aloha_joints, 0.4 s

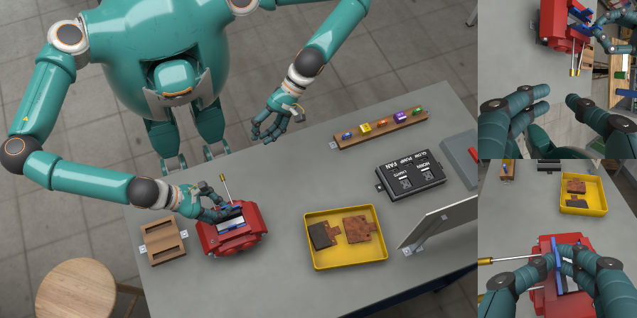R joints 84 53 -75 95 111 -40 51, 514 5 997, 15 72 -68, 99 -10 11, 0, tips 0 -8 144, 12 7 146, -12 7 146. L joints 55 92 -46 134 -73 43 -33, 370 162 1036, 26 -64 -72, 1 -74 67, 18, tips 0 18 145, 12 -17 146, -12 -17 147. Torso joints 487. Base. Camera 964 -56 2128, -45 11 -89, 33 94 -5
[0.968, 1.607, -0.797, 2.330, -1.279, 0.747, -0.570, 0.14, 0.000, 0.018, 0.145, 0.012, -0.017, 0.146, -0.012, -0.017, 0.147, 1.467, 0.926, -1.313, 1.661, 1.930, -0.693, 0.897, 0.00, 0.000, -0.008, 0.144, 0.012, 0.007, 0.146, -0.012, 0.007, 0.146, 0.487, 0.000, 0.000, 0.000]

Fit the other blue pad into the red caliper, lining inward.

[0.967, 1.607, -0.798, 2.330, -1.279, 0.746, -0.570, 0.15, 0.000, 0.019, 0.146, 0.012, -0.017, 0.146, -0.012, -0.017, 0.147, 1.451, 0.918, -1.318, 1.656, 1.918, -0.680, 0.891, 0.00, 0.000, 0.023, 0.123, 0.012, -0.020, 0.130, -0.012, -0.020, 0.130, 0.487, 0.000, 0.000, 0.000]
